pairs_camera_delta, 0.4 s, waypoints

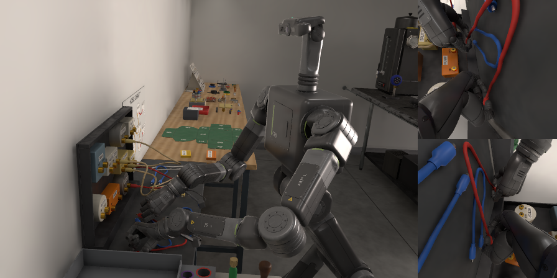R -227 281 1321, -71 56 43, -33 27 -90, 0, tips 17 37 106, 19 55 108, 7 45 62, -10 42 56, -22 42 51. L -241 357 1156, -69 72 -10, 43 29 -85, 9, tips 17 -30 106, 18 -64 107, 6 -43 75, -10 -40 66, -21 -39 60. Base. Camera 1513, 4 -95 -29

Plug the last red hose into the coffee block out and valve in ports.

R: position x=-1 y=+0 z=+0 rotation rx=+0.0 ry=+0.0 rz=-0.1 thumb thumb_x=+1 thumb_y=+6 thumb_z=-3 index index_x=+1 index_y=-7 index_z=-4 middle middle_x=+0 middle_y=+0 middle_z=+0 ring ring_x=+0 ring_y=-1 ring_z=+0 little little_x=+0 little_y=+0 little_z=+1 | L: position x=+2 y=+6 z=+2 rotation rx=-0.2 ry=+0.2 rz=-0.5 grip=-5 thumb thumb_x=+1 thumb_y=-4 thumb_z=+1 index index_x=+0 index_y=+4 index_z=+1 middle middle_x=+0 middle_y=+0 middle_z=+0 ring ring_x=+0 ring_y=+0 ring_z=+0 little little_x=+0 little_y=+0 little_z=+0 | base forward=+0 left=+0 turn_left=+0.0
